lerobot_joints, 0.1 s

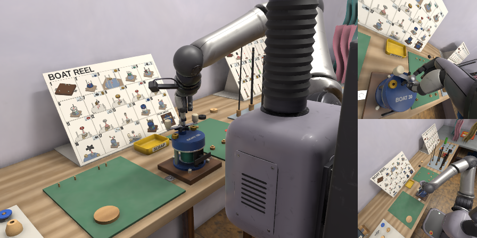R joints 155 39 46 132 -85 -80 114, 406 -129 136, 0 0 -100, 78 -63 0, 11, tips 13 23 104, 13 56 106, 6 36 62, -8 34 55. Torso joints 597. Base. Camera -158 409 429, 69 -64 -35, -69 -72 -5
{"j1.pos": 155.2, "j2.pos": 38.9, "j3.pos": 46.3, "j4.pos": 131.5, "j5.pos": -85.3, "j6.pos": -80.3, "j7.pos": 114.2, "grip.pos": 14, "thumb_x.pos": 12.9, "thumb_y.pos": 22.6, "thumb_z.pos": 104.0, "index_x.pos": 13.1, "index_y.pos": 56.4, "index_z.pos": 105.6, "middle_x.pos": 5.6, "middle_y.pos": 36.4, "middle_z.pos": 61.8, "ring_x.pos": -8.3, "ring_y.pos": 33.8, "ring_z.pos": 55.5, "t1.pos": 597.1, "forward.pos": 0.0, "left.pos": 0.0, "turn_left.pos": 0.0}

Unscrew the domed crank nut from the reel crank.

{"j1.pos": 154.9, "j2.pos": 38.7, "j3.pos": 46.2, "j4.pos": 131.1, "j5.pos": -85.0, "j6.pos": -80.3, "j7.pos": 113.7, "grip.pos": 8, "thumb_x.pos": 12.9, "thumb_y.pos": 25.6, "thumb_z.pos": 105.0, "index_x.pos": 13.1, "index_y.pos": 50.9, "index_z.pos": 105.6, "middle_x.pos": 5.5, "middle_y.pos": 36.4, "middle_z.pos": 61.6, "ring_x.pos": -8.3, "ring_y.pos": 34.1, "ring_z.pos": 54.9, "t1.pos": 597.1, "forward.pos": 0.0, "left.pos": -0.1, "turn_left.pos": 0.0}
